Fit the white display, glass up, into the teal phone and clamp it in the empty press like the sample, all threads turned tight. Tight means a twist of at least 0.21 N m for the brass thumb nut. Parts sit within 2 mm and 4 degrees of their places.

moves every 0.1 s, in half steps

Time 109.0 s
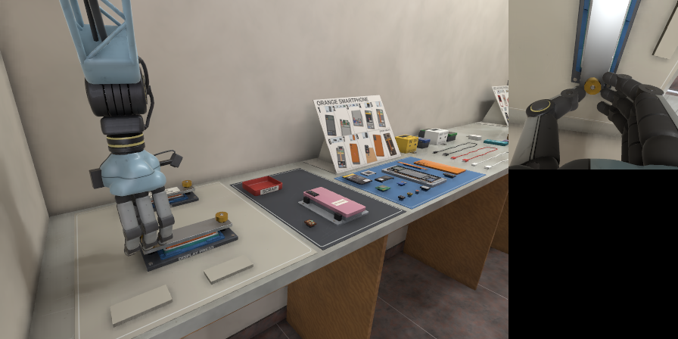C519 R444577367501600499565498424028t500473675i530525678m500524677r470521676e484431291

R500498500501480501500t500498500r500505501
R504498498500458500500m500501500r500503501
R507498498500432500500t500501500
R510500498500414500500
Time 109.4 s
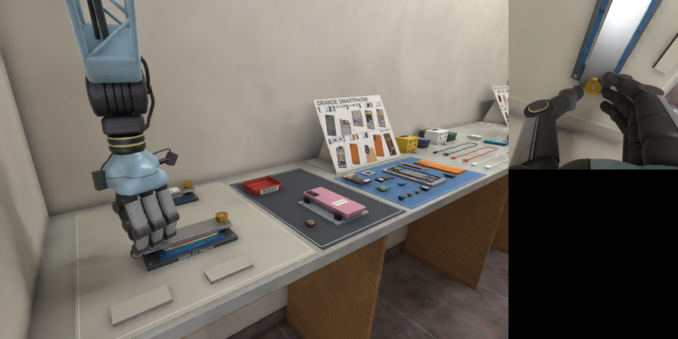C519 R445577367501600499579499439032t500471675i530525678m500526678r470525678e486429294

R510498498500404500500
R511500499500400500500
R509498502500398500500
R510500504500398500500
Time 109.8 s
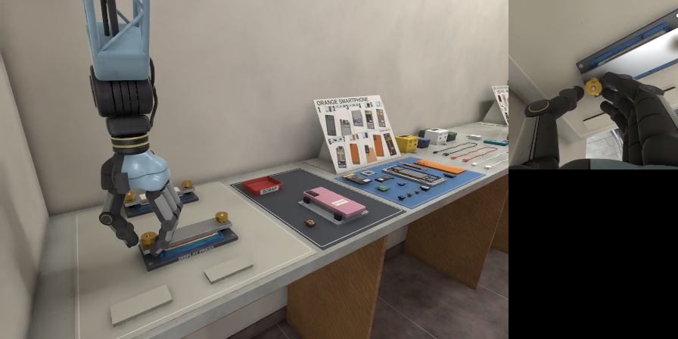C519 R447577366501600499599499512031t500471675i530525678m500526678r470526678e491423302

R509498505500396500500
R509498508499394501500
R509500508499392501500
R506500511500390500500
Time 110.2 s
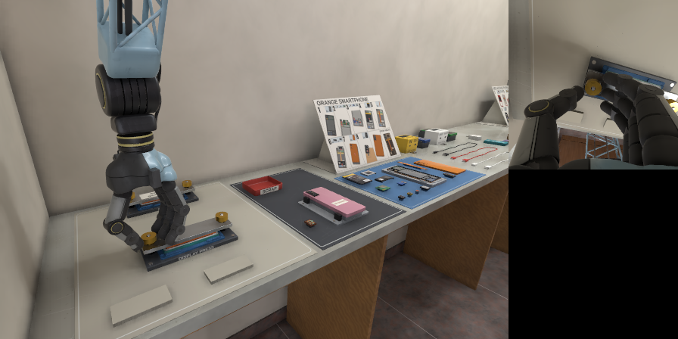C519 R448577368500600499564500577031t500471675i530525678m500526678r470526678e498419312

R505500510500390500500
R502500510500390500500
R501500511499388501500
R496498510499386501500
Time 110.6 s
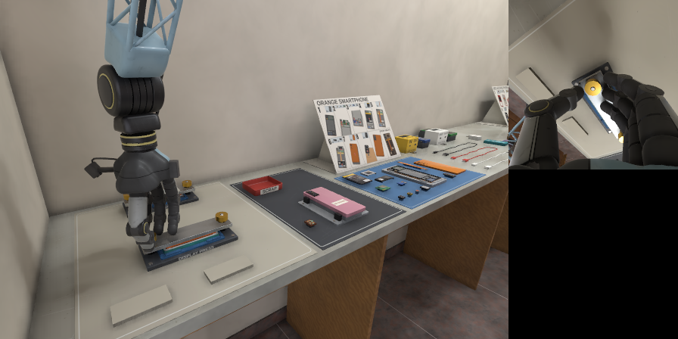C519 R449577370501600499490501600031t500471675i530525678m500526678r470526678e505418323

R493498510500386500500
R492500509500386500500
R493500507500388500500
R493500505500390500500
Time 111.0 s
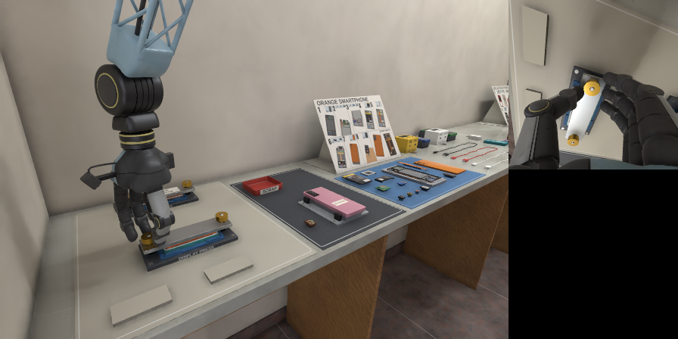C519 R447577371501600499428501569031t500471675i530525678m500526678r470526678e511419333

R492500503500392500500
R490500502499390501500
R489500501499390501500
R491500498500392500500
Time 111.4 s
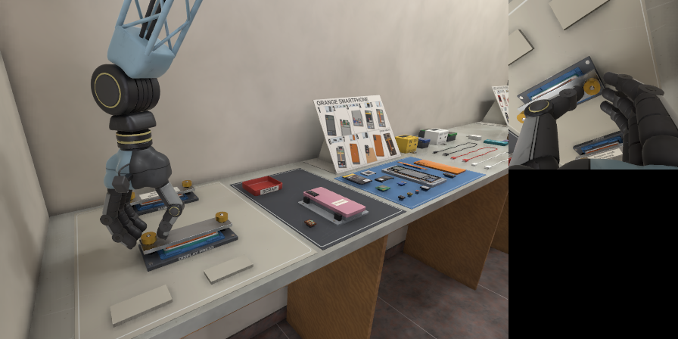C519 R445576372500600499401500488031t500471675i530525678m500526678r470526678e517422343

R493502493500394500500
R493500493500394500500
R495500493499394501500e532520545
R497500492499396501500e532522545
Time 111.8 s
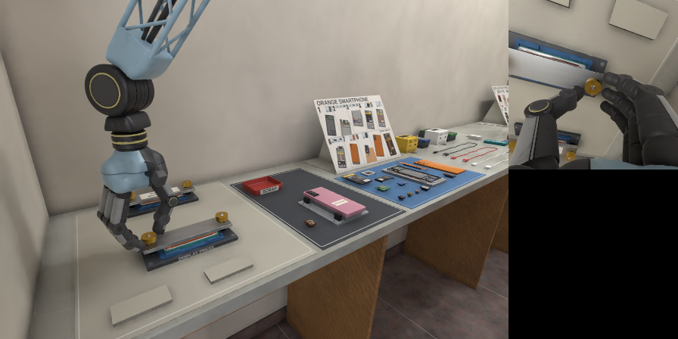C519 R444576371501600499436500423031t500471675i530525678m500526678r470526678e522426351

R497500492500396500500e529522540
R500500492500398500500
R501500490500398500500i500499500m500499500r500499500
R502500491499400501500t500504500i500495500m500495500r500495500
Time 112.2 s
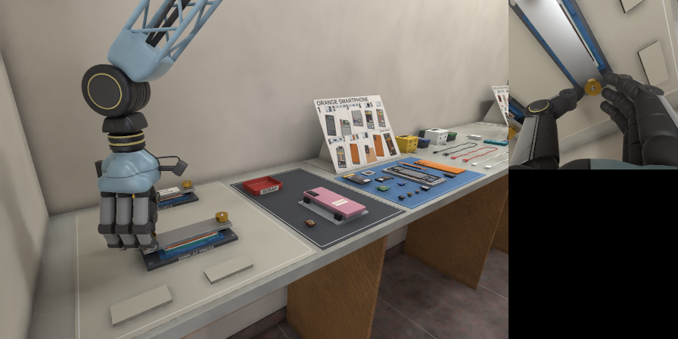C519 R443577369501600499495499400031t500471675i530525678m500526678r470526678e528430358

R504500493499400501500t500508500i500492500m500492500r500492500
R505502494499410501500t500510500i500495500m500495500r500495500
R504500496501424501500t500504500i500495500m500495500r500495500
R504500496500446500500t500503499i500498499m500497499r500498499
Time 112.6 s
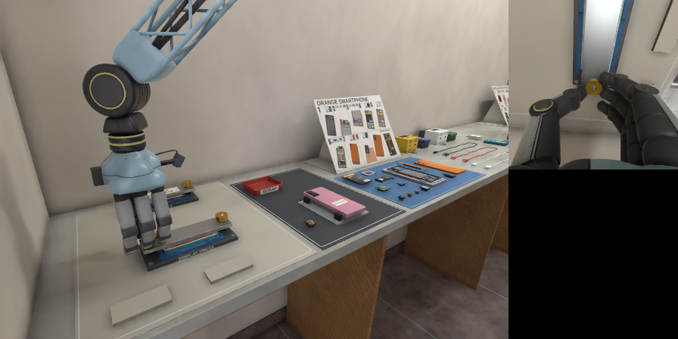C519 R444576368500600499563499423021t500477676i530519678m500521679r470519678e533434364

R503500497500468500500t500511495i500494498m500492497r500494498
R501500501500496500500t500521491i500491496m500488495r500491496
R500500503500528500500t500523490i500490496m500487495r500490496
R500500503500560500500t500522490i500492497m500485495r500492497e488490486
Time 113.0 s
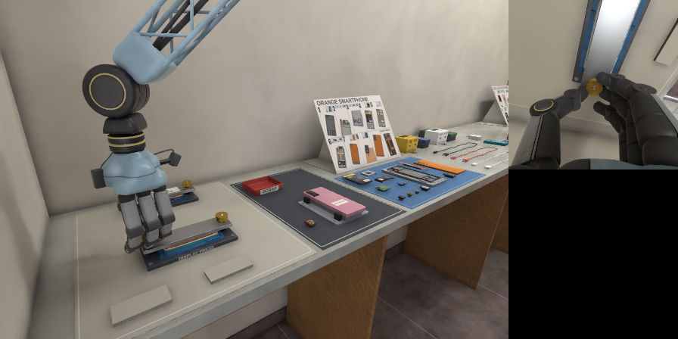C519 R444577368500600499571499430017t500479675i530513676m500520678r470512675e533435364

R499498504500584500500m500484495
R500498506500598500500r500498500
R500498506500602500500
R502498504501604499500m500484494
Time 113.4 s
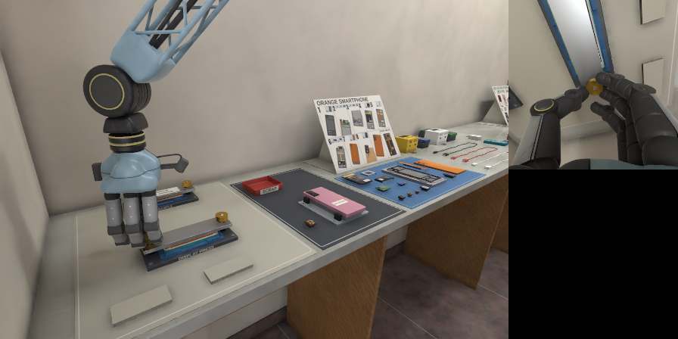C519 R443577369500600499512499401016t500481674i530512676m500520678r470506674e529431359

R503498506500604497500
R504498504499606499500
R504498504500606500500
R506498503500608500500
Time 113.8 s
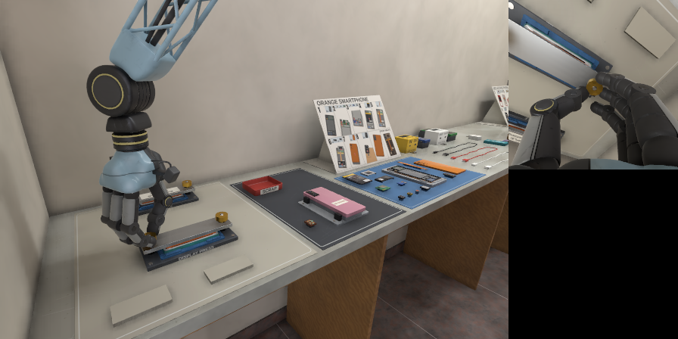C519 R444577371500600499443499418016t500481674i530512676m500520678r470506674e524427352

R504498501501608499500
R506498500501610499500
R504498498500610500500
R504498498500612500500
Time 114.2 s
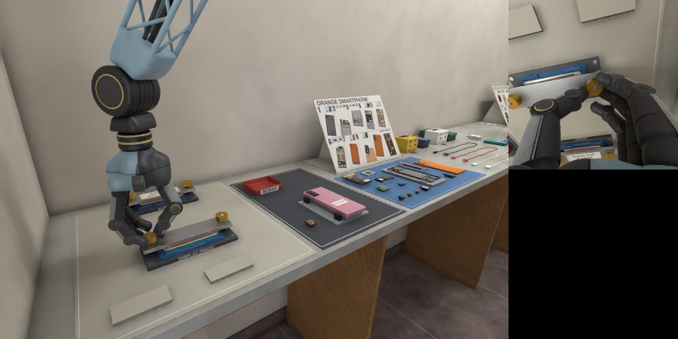C519 R446577372500600499402500479016t500481674i530512676m500520678r470506674e518423344

R504498496500612500500e473486459
R503498494501614499500
R503498494500614500500
R500498494500616500500
